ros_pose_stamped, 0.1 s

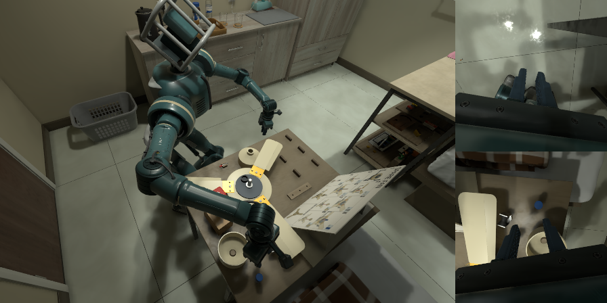R 447 -624 926, 19 -13 -97, -52 -85 1, 40. L 461 171 678, 0 1 -100, 34 -94 -1, 18. Base. Camera 341 -801 1607, -7 64 -77, 99 15 4
right_pose: {position: {x: 0.4467, y: -0.6239, z: 0.9264}, orientation: {x: 0.956, y: -0.270, z: 0.109, w: 0.036}}
right_gripper: {position: 0.0398}
left_pose: {position: {x: 0.4611, y: 0.1709, z: 0.6777}, orientation: {x: -0.985, y: -0.171, z: -0.002, w: 0.004}}
left_gripper: {position: 0.0177}
base: {forward: 0.0000, left: 0.0000, turn_left: 0.000}

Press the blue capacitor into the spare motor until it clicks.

right_pose: {position: {x: 0.4479, y: -0.6408, z: 0.8843}, orientation: {x: 0.949, y: -0.286, z: 0.122, w: 0.039}}
left_pose: {position: {x: 0.4610, y: 0.1709, z: 0.6775}, orientation: {x: -0.985, y: -0.172, z: -0.002, w: 0.004}}
base: {forward: 0.0002, left: 0.0002, turn_left: 0.000}
